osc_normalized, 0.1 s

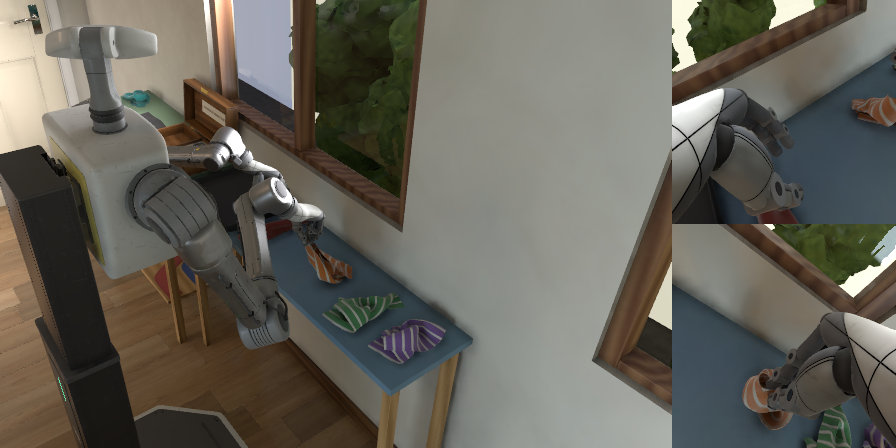R 534 -15 144, 9 -1 -100, 99 -8 9, 0, tips 16 39 136, 26 53 135, 8 54 136, -11 46 60. L 543 190 152, -9 -33 -94, -97 26 0, 40, tips 14 -23 134, 26 -79 135, 7 -79 135, -11 -44 71. Base. Camera -283 -1148 1137, 52 65 -56, 79 -61 3

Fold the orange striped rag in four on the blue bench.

[0.016, 0.000, 0.050, 0.000, -0.012, 0.040, 0.99, 0.000, 0.000, 0.000, 0.000, 0.000, 0.000, 0.000, 0.000, 0.000, 0.000, 0.000, 0.000, 0.000, 0.000, 0.000, 0.000, 0.000, 0.000, 0.23, 0.000, 0.000, 0.000, 0.000, 0.000, 0.000, 0.000, 0.000, 0.000, 0.000, 0.000, 0.000, 0.000, 0.000, 0.000]
